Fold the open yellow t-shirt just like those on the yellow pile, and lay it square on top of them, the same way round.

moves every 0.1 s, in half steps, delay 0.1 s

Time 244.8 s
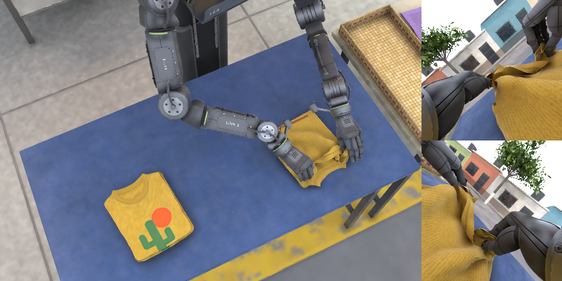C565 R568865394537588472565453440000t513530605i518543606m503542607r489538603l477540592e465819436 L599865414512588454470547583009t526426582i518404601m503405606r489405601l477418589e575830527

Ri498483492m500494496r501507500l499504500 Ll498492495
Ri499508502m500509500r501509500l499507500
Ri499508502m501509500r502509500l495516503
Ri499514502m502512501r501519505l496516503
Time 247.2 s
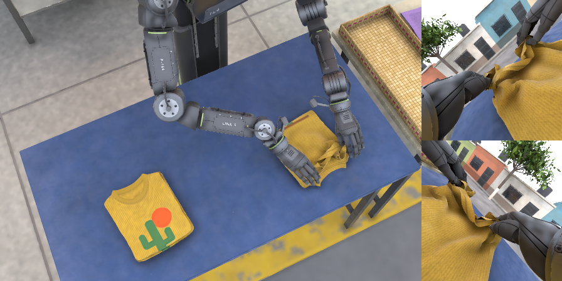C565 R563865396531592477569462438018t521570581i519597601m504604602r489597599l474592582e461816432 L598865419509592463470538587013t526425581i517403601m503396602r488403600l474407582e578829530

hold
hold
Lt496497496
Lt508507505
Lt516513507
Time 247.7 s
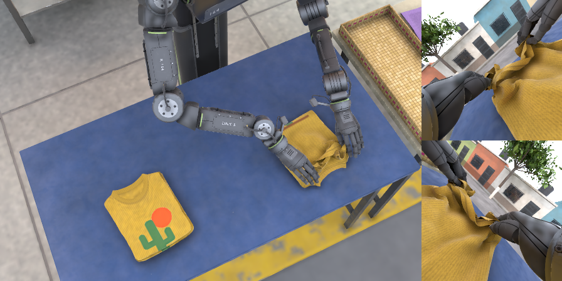C565 R563865397530593478569463437018t521570581i519597601m504604602r489597599l474592582e461815432 L598865419508593464470537588014t526426581i517404601m503396602r488403600l474407582e578829530

Lt516514508
Lt515514506
Lt513514504
Lt510512502
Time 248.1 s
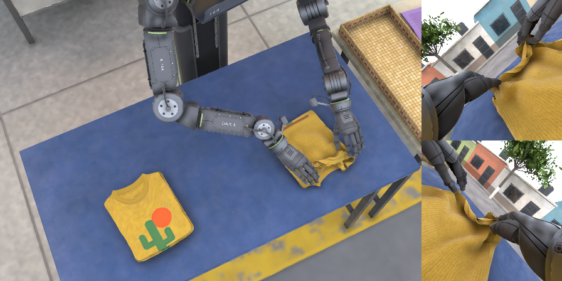C565 R563865397530593478569463437018t521570581i519597601m504604602r489597599l474592582e461815432 L598865419508593464470537588028t544441590i518405602m503396602r488403600l474407582e578829530

Lt509511501
Lt508512501
Lt508514501
Lt507515501
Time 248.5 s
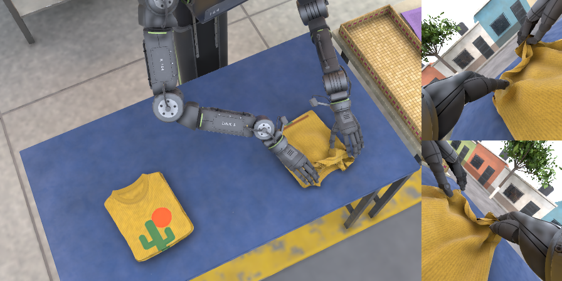C565 R563865397530593478569463437018t521570581i519597601m504604602r489597599l474592582e461815432 L598865419508593464470537588043t555456592i518405602m503396602r488403600l474407582e578829530

hold
hold
Rt501500499
Rt509490508
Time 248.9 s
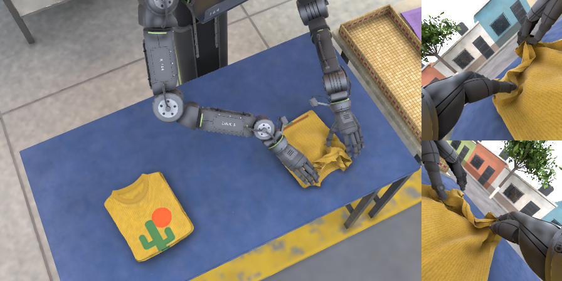C565 R563865397530593478569463437018t521570581i519597601m504604602r489597599l474592582e461815432 L598865419508593464470537588055t561468593i518405602m503396602r488403600l474407582e578829530

Rt509486511
Rt509487510
Rt508487508
Rt507487506
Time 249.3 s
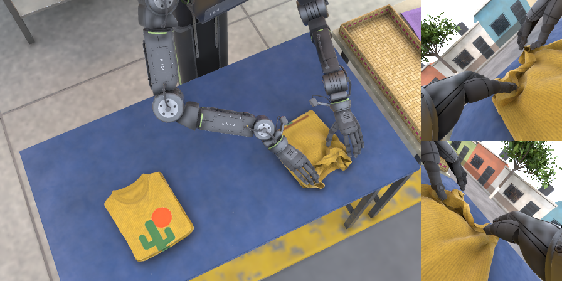C565 R563865397530593478569463437030t531557591i519595602m504604602r489597599l474592582e461815432 L598865419508593464470537588055t561468593i518405602m503396602r488403600l474407582e578829530

Rt506486506
Rt505485505
Rt504485505
Rt503488503
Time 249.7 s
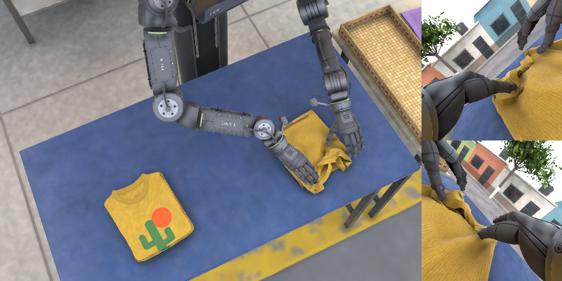C565 R563865397530593478569463437047t538540598i519595602m504604602r489597599l474592582e461815432 L598865419508593464470537588055t561468593i518405602m503396602r488403600l474407582e578829530

Rt502492502
Rt500496502
Rt500497501
Rt500498501
hold
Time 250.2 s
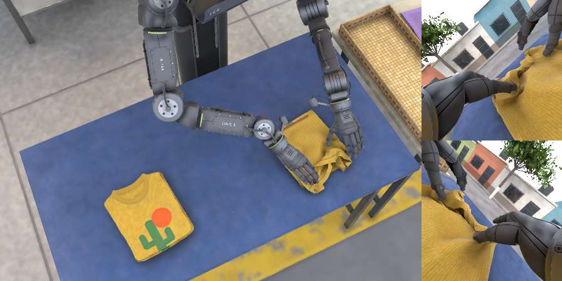C565 R563865397530593478569463437057t540530602i519595602m504604602r489597599l474592583e461815432 L598865419508593464470537588055t561468593i518405602m503396602r488403600l474407582e578829530

Rt495499501
R499496501t482491504i499492503m500484504r500488503l501492505 L499498501t495507504i499506502m500513503r501508502l502505504
R500484500501500501500t475473502i499483504m500475504r501482503l502486508 L497484500503500500500t472524512i499513503m500521503r501514502l502510506
R501466499504500504500l502487507 L499466499506500500500t453532511i500516503m500523503r501517502l502513507
